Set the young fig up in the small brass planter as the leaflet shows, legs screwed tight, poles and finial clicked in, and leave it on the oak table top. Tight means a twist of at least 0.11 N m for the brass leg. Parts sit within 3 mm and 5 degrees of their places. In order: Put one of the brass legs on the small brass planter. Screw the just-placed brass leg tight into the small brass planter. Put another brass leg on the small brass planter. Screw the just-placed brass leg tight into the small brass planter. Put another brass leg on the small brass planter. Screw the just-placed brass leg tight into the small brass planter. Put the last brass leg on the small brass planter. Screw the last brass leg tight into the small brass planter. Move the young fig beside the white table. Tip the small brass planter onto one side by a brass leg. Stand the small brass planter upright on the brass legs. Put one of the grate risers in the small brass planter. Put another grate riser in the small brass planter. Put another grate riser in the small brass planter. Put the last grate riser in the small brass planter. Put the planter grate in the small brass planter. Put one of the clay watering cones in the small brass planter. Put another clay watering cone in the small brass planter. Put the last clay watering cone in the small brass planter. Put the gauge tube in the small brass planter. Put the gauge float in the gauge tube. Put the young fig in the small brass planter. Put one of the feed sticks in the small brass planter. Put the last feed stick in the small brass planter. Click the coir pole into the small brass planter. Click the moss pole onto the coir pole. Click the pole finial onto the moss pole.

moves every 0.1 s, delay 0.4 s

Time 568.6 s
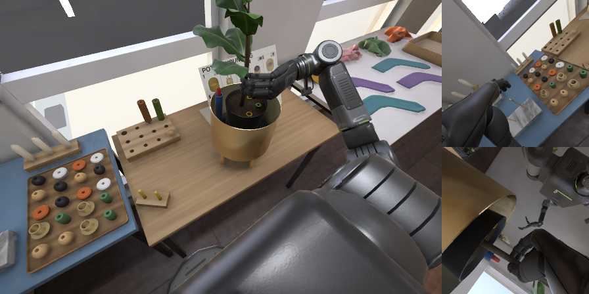C553 R516577368408520534468513406007t515535624i520558625m506557625r488557622l473554609e591592311 L361580247500600500536500407096t514531612i521376612m504375613r487375610l471379589e385547150 E464552

R499497498
R498498497500502500500t496530486i500482492m499485492r500497499l500499500
R498498497500502500500
R498497497500502500500
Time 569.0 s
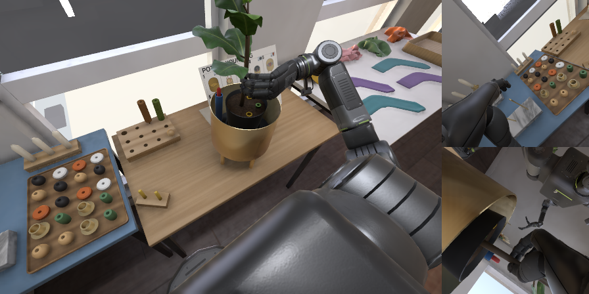C553 R516577367408520534468512406007t515535624i520558625m506557625r488557622l473554609e591592311 L361581247500600500536500407096t514531612i521376612m504375613r487375610l471379589e385547150 E464552

Rm501487493
hold
hold
R500498500
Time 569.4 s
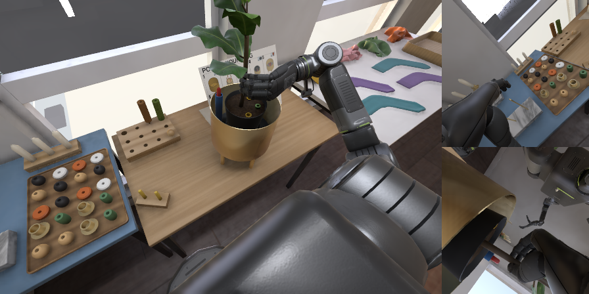C553 R515577367409520537465512407007t514535624i520558625m503556624r487556622l473553609e592593309 L361580247500600500536500407096t514531612i521376612m504375613r487375610l471379589e385547150 E464552

R501498501
R501498502
R500499501501501500500
R500500500
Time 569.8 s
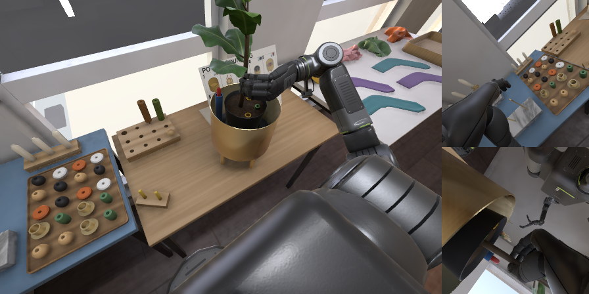C553 R515577366409520537465512407007t514535624i520558625m502556624r487556622l473553609e592593309 L361581247500600500536500407096t514531612i521376612m504375613r487375610l471379589e385547150 E464552

hold
R500499500
R499500500
R499500500
